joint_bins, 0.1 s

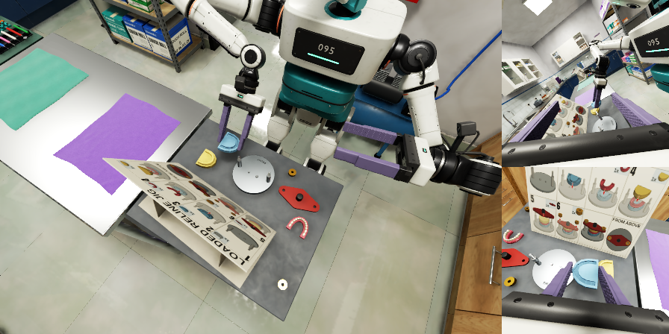R joints 126 43 -120 136 -117 70 97, 467 -159 111, 64 1 -77, 3 -100 0, 61. L joints 41 38 -1 103 -58 85 -63, 435 143 295, 4 -99 -12, -91 1 -42, 128. Torso joints 331. Base. Camera 796 86 736, -40 -21 -89, -46 89 0

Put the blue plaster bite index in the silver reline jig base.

127 136 127 125 131 112 99 102 127 128 128 128 128 128 128 255 129 128 128 128
